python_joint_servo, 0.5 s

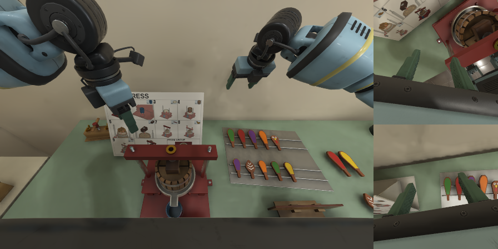R joints 117 39 -78 91 -105 88 47, 617 -210 292, 41 3 -91, 7 -100 0, 80. L joints 127 41 -81 116 -72 101 31, 403 159 312, 0 0 -100, -74 -67 0, 57. Torso joints 442. Base. Head 0 48. Camera 172 0 553, 67 0 -74, 0 -100 0
right.servo_j([2.034, 0.676, -1.366, 1.593, -1.827, 1.532, 0.827])
right.gripper.move(0.080)
left.servo_j([2.219, 0.712, -1.417, 2.031, -1.250, 1.762, 0.535])
left.gripper.move(0.057)
torso.move(0.442)
base.move(0.000, 0.000, 0.000)
head.move(-0.002, 0.836)

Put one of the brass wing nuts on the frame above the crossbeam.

left.servo_j([2.197, 0.924, -1.491, 1.879, -1.351, 1.777, 0.870])
